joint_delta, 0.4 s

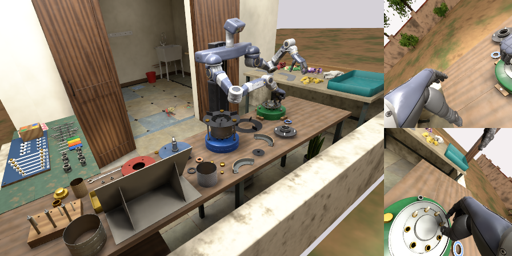R joints 9 71 -86 93 65 -55 10, 397 152 118, 2 6 -100, 26 96 6, 10, tips 16 29 125, 15 64 126, 6 44 74, -10 40 66, -21 39 59. L joints 90 72 -45 110 82 -101 3, 372 411 292, -1 0 -100, -100 9 0, 96, tips 15 12 123, 21 -106 124, 4 -106 125, -13 -107 122, -28 -104 102. Torso joints 565. Base. Camera 1321 -1254 782, -74 48 -47, 58 81 -9

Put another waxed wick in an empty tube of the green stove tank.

R490567558512564442511501t500500500i500499500m500500500r500501500l500500501 L500499499501499500500500 B500500500
